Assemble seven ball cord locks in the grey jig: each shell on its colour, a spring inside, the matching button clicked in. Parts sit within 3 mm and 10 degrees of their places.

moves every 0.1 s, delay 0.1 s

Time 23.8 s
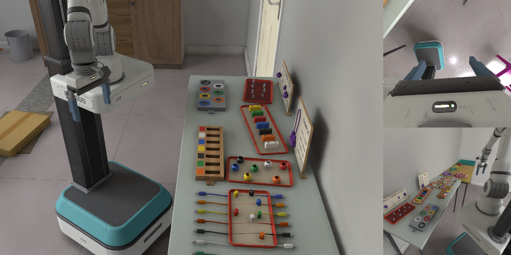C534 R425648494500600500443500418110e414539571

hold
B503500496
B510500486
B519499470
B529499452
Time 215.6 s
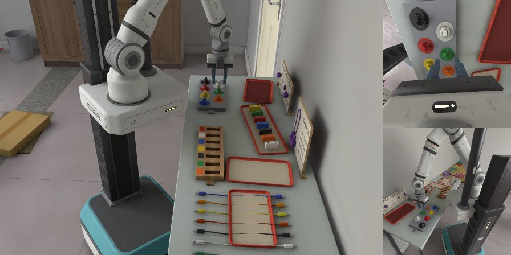C534 R527692632500600500600500496041e490556603

R500455500500500500540
R500465500500500500540
R500477500499500501540
R500489500499500501538
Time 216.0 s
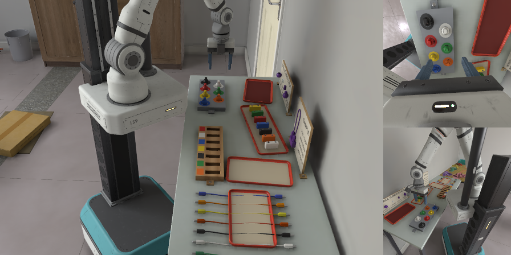C534 R527675631500600500600500496081e479547595

hold
R500500500
hold
hold
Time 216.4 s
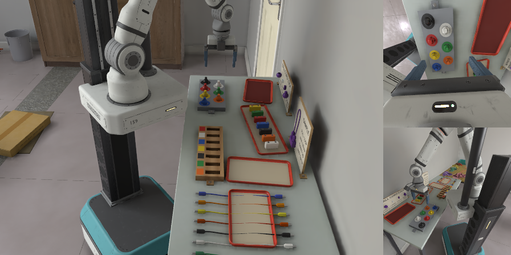C534 R527674631500600500600500496110e479547595

hold
hold
hold
hold
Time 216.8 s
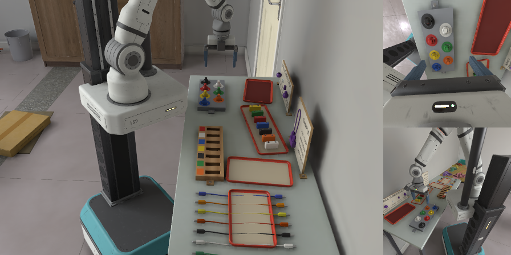C534 R527674631500600500600500496110e479547595

hold
hold
hold
hold
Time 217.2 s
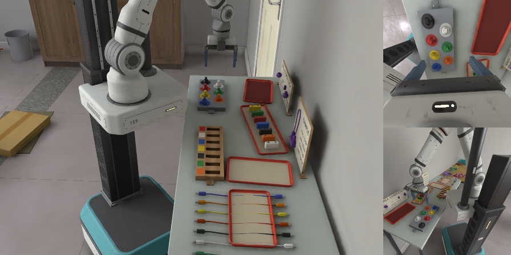C534 R527674631500600500600500496110e479547595

done
